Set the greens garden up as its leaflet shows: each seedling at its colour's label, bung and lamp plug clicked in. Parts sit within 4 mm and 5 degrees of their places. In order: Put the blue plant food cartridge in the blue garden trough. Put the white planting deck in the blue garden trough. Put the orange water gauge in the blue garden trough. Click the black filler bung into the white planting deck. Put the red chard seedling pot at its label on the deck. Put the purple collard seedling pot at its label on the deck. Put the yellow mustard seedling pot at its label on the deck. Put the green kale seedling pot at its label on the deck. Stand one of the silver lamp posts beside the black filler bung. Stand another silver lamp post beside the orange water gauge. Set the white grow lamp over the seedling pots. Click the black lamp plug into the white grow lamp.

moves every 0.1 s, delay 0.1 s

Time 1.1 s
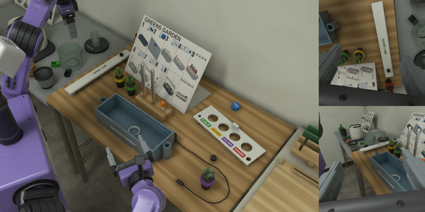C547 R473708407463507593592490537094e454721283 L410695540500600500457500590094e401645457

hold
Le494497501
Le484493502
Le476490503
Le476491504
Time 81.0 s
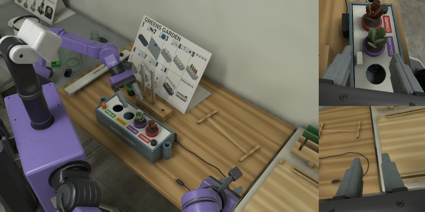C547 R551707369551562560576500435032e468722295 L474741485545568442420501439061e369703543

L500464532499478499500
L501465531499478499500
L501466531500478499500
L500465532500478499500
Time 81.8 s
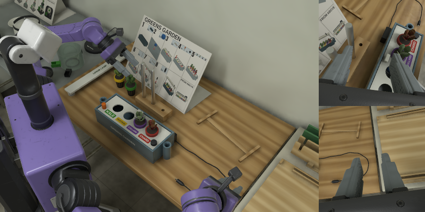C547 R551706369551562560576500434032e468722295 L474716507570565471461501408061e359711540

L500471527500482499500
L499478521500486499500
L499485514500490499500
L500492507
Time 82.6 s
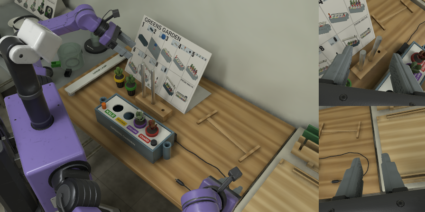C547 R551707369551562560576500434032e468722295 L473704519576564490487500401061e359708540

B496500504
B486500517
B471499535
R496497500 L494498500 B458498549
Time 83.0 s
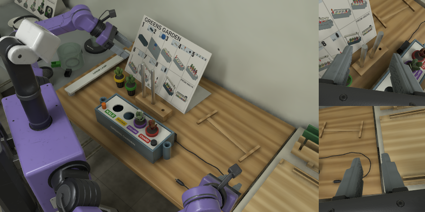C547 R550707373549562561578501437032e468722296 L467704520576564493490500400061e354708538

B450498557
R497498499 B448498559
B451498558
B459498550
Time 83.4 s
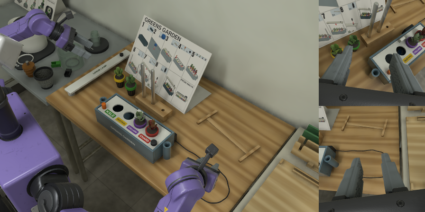C547 R535706388538562569588500452032e470721298 L427704518577564506508500400061e316709517

B472499535
L503501501 B487500515
R503502501
L506502502
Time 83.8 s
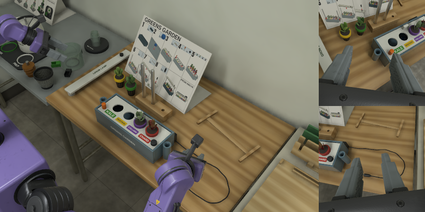C547 R527706394532561572591500459032e470721300 L408703514576564513516500401061e294709501

R502501500
hold
hold
hold
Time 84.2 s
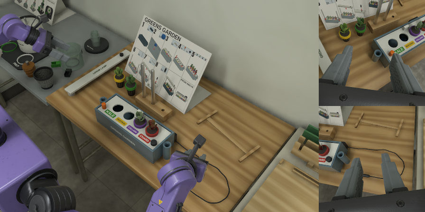C547 R528706394532562572591500459032e470722300 L410704515576564512516500401061e295708502

hold
hold
hold
hold
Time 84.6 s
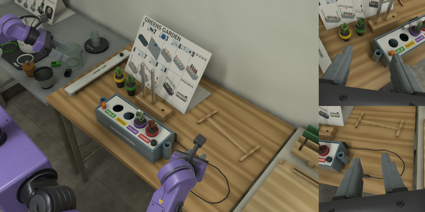C547 R528707394532562572591500459032e470722300 L410704515576564512516500401061e294708502

hold
hold
L507508506
L515516513500501499504
L526528522500502499500
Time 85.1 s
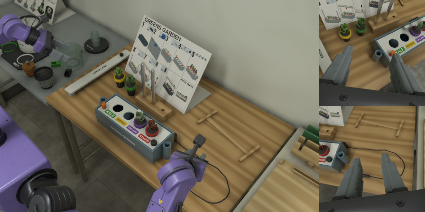C547 R528706394532562572591500459032e470722300 L411705516576564513516500401061e294708502

L533535529500503499503
L538541532500503499500
L540543534500503498500
L540544534501503498500
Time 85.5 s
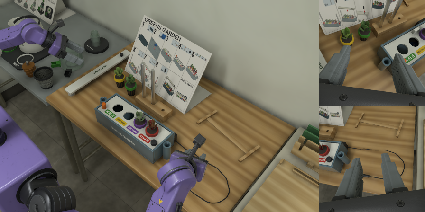C547 R528706394532562572591500459032e470722300 L422717526577563509512500401068e299704505

L540544535501502498505
L540543535501502498500
L540543535500502498500
L540542535500503498500
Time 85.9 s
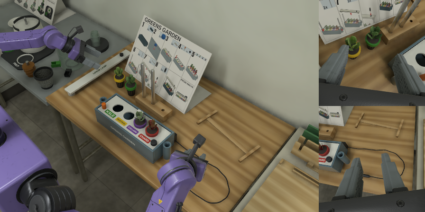C547 R528706394532562572591500459032e470722300 L436732538578562507509500400073e311698511

L538540533501503498503
L532533527501502498500
L524526520
L513515512
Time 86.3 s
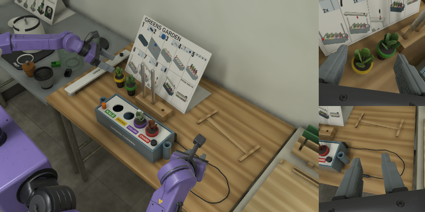C547 R528707395532562572591500459032e470722300 L449745548579561504506500400076e326698516

hold
hold
hold
hold
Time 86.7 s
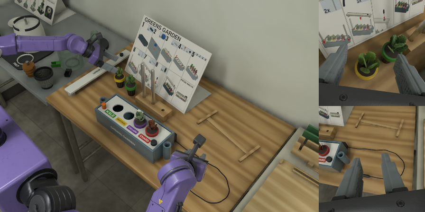C547 R528706394532562572591500459032e470722300 L451748550580560505506500400076e331700517

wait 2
L502510501500501500500
L504520502
L506532502
L507537501500500499497
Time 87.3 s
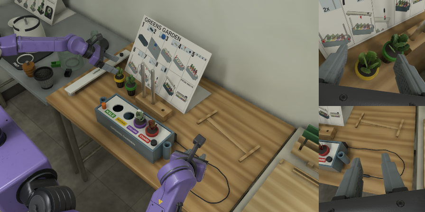C547 R528706394532562572591500459032e470722300 L452751551580560504505500400076e332701517

L507536500
L506530500500500500497
L504522500500500500500
L503516500500500500497
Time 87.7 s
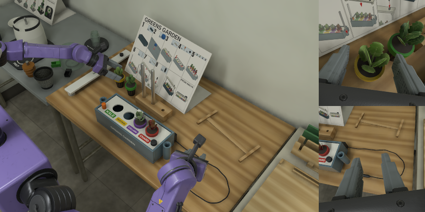C547 R528706394532562572591500459032e470722300 L454763551580560504505500400071e335707518

L501509500
L500504500500500500497
L500501500
L500500500500500500497
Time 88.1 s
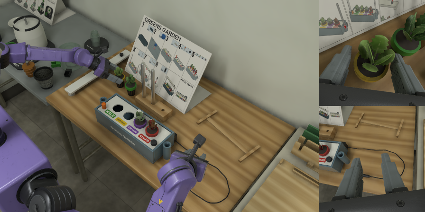C547 R528706394532562572591500459032e470722300 L455767551580560504505500400065e337709519

hold
L500500500500500500497
hold
L500500500500500500497
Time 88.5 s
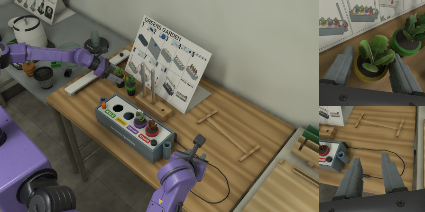C547 R528706394532562572591500459032e470722300 L455767551580560504505500400059e337709519

hold
L500500500500500500497
hold
L500500500500500500497
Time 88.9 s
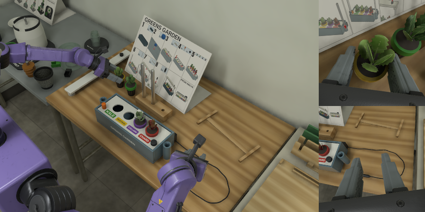C547 R528706394532562572591500459032e470722300 L455767551580560504505500400053e337709519

hold
L500500500500500500497
hold
L500500500500500500497
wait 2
L499489500
L499476498
L499460492500501500500
L498452482500502500500
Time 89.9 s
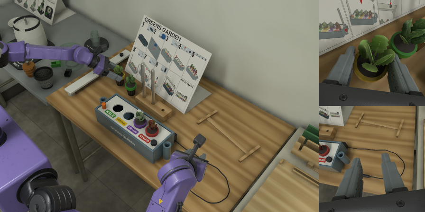C547 R528706395532562572591500459032e470722300 L455762551580560504505500400053e336707518

L497453467500503500500
L496459455500504500500
L497467446500506500500
L499472441500507500500
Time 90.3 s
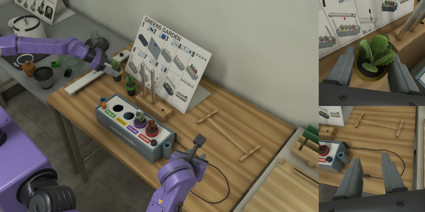C547 R528706394532562572591500459032e470722300 L454747539580560501501500400053e331699517

L503475439500507500500
L507477438500507500500
L512480438500507500500
L516482438500507500500
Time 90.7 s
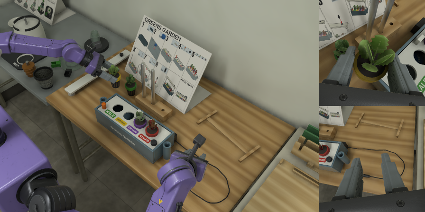C547 R528706394532562572591500459032e470722300 L455738518580560495493501400053e328693515

L521484439499507500500e525475495
L526487441499507500500
L529492445500507500500
L528500451500506500500
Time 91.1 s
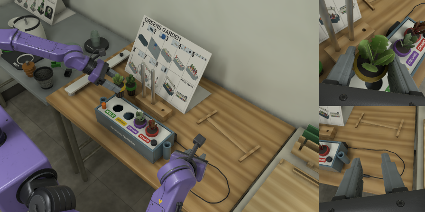C547 R528706394532562572591500459032e470722300 L463733497579560488485500401053e336685514

L523515462500505500500
L516529473
L509534485
L504530493
